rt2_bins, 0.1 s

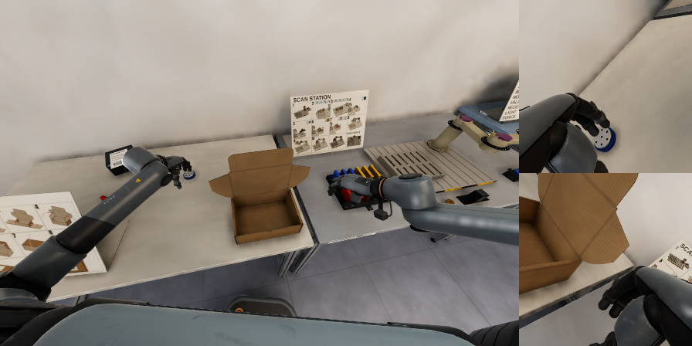R 474 -257 141, 9 6 -99, 76 64 10, 44, tips 17 16 124, 26 77 125, 6 77 124, -15 77 121. L 559 352 107, -1 -1 -100, -100 2 1, 75, tips 17 -2 124, 28 -93 125, 6 -93 124, -17 -93 121. Base. Head 4 50. Camera 127 5 666, 65 4 -76, 6 -100 0

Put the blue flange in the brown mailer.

0 128 128 128 128 128 128 139 128 128 128 128 128 128 128 128 128 128 128 128 147 133 124 128 128 128 53 128 128 128 128 128 128 128 128 128 128 128 128 128 128 128 128 128
